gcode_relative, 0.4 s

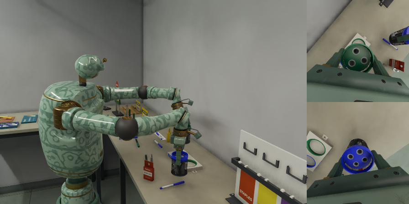R 576 -172 995, -1 1 -100, -16 -99 0, 79. L 614 70 1058, 31 -26 -91, -64 -77 0, 78. Base. Camera 507 -1305 1540, -5 97 -23, 100 5 1

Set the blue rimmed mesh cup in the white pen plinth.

T1 G91 G1 X0.0 Y0.0 Z0.0 A0.0 B0.0 C0.0 S75.0
T2 G91 G1 X18.8 Y-26.3 Z-54.6 A-0.2 B-0.6 C-3.1 S75.0
